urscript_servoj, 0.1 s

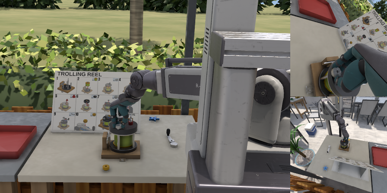R joints -47 81 14 1 -45 -2, 446 448 137, -1 -1 -100, 67 74 -1, 12, tips 5 33 120, 25 59 122, 5 60 122, -8 29 69, -16 30 59. Torso joints 697. Base. Camera -757 324 621, 96 2 -29, 3 -100 3
servoj([-0.8151, 1.4133, 0.014, 0.0204, -0.7800, -0.0298])
rq_move(222)
set_thumb([0.005, 0.033, 0.120])
set_index([0.025, 0.059, 0.122])
set_middle([0.005, 0.060, 0.122])
set_ring([-0.008, 0.029, 0.069])
set_little([-0.016, 0.030, 0.059])
set_torso([0.697])
set_base([0.000, 0.000, 0.0000])

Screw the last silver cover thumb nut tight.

servoj([-0.9172, 1.4159, 0.020, -0.3975, -0.8836, 0.6848])
rq_move(254)
set_thumb([0.023, 0.048, 0.115])
set_index([0.022, 0.051, 0.120])
set_middle([0.006, 0.054, 0.120])
set_ring([-0.008, 0.028, 0.065])
set_little([-0.016, 0.030, 0.058])
set_base([0.000, 0.000, 0.0002])
